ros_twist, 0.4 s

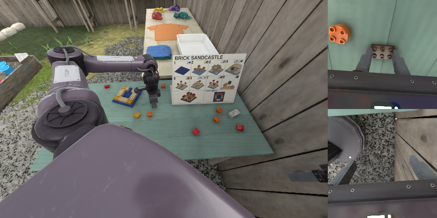R 402 -281 223, 0 0 -100, 70 -71 0, 110. L 410 377 19, 0 0 -100, 66 75 0, 40. Base. Head 39 55. Camera 110 46 597, 44 36 -82, 63 -78 0

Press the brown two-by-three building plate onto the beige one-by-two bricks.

right_twist: {linear: {x: 0.000, y: 0.000, z: 0.000}, angular: {x: 0.00, y: 0.00, z: 0.00}}
right_gripper: {position: 0.110}
left_twist: {linear: {x: -0.003, y: 0.050, z: 0.056}, angular: {x: 0.00, y: 0.00, z: -0.11}}
left_gripper: {position: 0.001}
cmd_vel: {linear: {x: 0.000, y: 0.000}, angular: {z: 0.000}}
head: {pan: 0.00, tilt: 0.00}
